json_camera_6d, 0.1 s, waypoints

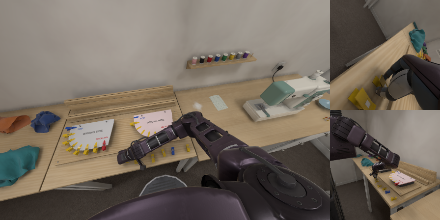R -215 279 625, -8 38 92, -95 26 -19, 7, tips 13 26 104, 13 53 106, 5 36 62, -8 34 55, -18 33 50. Base. Head -12 53. Camera 672, 0 -60 -80
{"arm": {"position": [-0.215, 0.279, 0.625], "rotation": [0.311, 0.887, -0.340, -0.947, 0.258, -0.193], "gripper": 0.007, "thumb": [0.013, 0.026, 0.104], "index": [0.013, 0.053, 0.106], "middle": [0.005, 0.036, 0.062], "ring": [-0.008, 0.034, 0.055], "little": [-0.018, 0.033, 0.050]}, "base": [0.000, 0.000, 0.000], "head": [-0.208, 0.930]}

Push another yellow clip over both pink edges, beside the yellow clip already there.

{"arm": {"position": [-0.214, 0.259, 0.614], "rotation": [0.310, 0.888, -0.339, -0.948, 0.260, -0.187], "gripper": 0.000, "thumb": [0.013, 0.033, 0.102], "index": [0.014, 0.045, 0.103], "middle": [0.006, 0.036, 0.062], "ring": [-0.008, 0.034, 0.053], "little": [-0.018, 0.033, 0.049]}, "base": [0.000, 0.000, 0.000], "head": [-0.206, 0.930]}
